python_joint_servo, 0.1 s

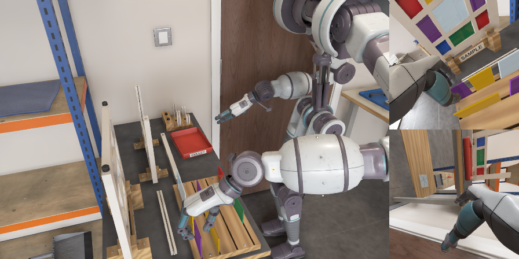R joints -39 6 -5 134 -28 -38 -25, 300 -269 -20, 37 -63 -69, 86 52 -1, 119, tips 21 -14 152, 30 130 154, 6 130 154. L joints 4 72 -14 105 41 -42 41, 585 554 86, 10 1 -100, -99 -14 -10, 31, tips 22 -32 153, 29 -84 155, 6 -84 155. Torso joints 569. Base. Camera 643 1110 774, -9 -85 -53, -99 13 -4
right.servo_j([-0.673, 0.110, -0.083, 2.341, -0.489, -0.660, -0.442])
right.gripper.move(0.119)
right.move_thumb(0.021, -0.014, 0.152)
right.move_index(0.030, 0.130, 0.154)
right.move_middle(0.006, 0.130, 0.154)
left.servo_j([0.064, 1.251, -0.251, 1.825, 0.711, -0.740, 0.713])
left.gripper.move(0.031)
left.move_thumb(0.022, -0.032, 0.153)
left.move_index(0.029, -0.084, 0.155)
left.move_middle(0.006, -0.084, 0.155)
torso.move(0.569)
base.move(0.000, 0.000, 0.000)

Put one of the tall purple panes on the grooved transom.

right.move_middle(0.006, 0.130, 0.155)
left.gripper.move(0.014)
left.move_thumb(0.022, -0.045, 0.152)
left.move_index(0.030, -0.072, 0.152)
left.move_middle(0.006, -0.076, 0.155)
